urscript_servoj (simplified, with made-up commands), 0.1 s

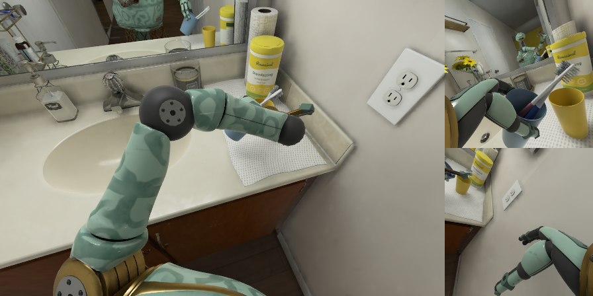R joints 153 55 85 87 104 106 -146, 346 -258 1110, 0 0 -100, 100 0 0, 81, tips 13 -10 103, 18 89 104, 3 90 105. L joints 129 6 47 86 76 91 -31, 519 163 943, 53 21 -82, -21 -91 -36, 65, tips 12 1 105, 18 -78 106, 3 -77 106. Torso joints 558. Camera 124 34 1294, 56 30 -77, 47 -88 0
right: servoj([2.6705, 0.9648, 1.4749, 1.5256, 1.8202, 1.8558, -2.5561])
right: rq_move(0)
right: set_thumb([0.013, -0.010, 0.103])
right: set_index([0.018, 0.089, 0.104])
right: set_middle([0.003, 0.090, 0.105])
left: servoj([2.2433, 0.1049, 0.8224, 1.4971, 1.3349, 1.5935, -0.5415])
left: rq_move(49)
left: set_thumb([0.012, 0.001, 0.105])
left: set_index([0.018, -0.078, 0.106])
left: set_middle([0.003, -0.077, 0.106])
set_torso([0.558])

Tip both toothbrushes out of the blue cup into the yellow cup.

left: servoj([2.2883, 0.1410, 0.7640, 1.5286, 1.2818, 1.5508, -0.7701])
left: rq_move(95)
left: set_thumb([0.013, -0.011, 0.106])
left: set_index([0.018, -0.071, 0.107])
left: set_middle([0.003, -0.071, 0.105])
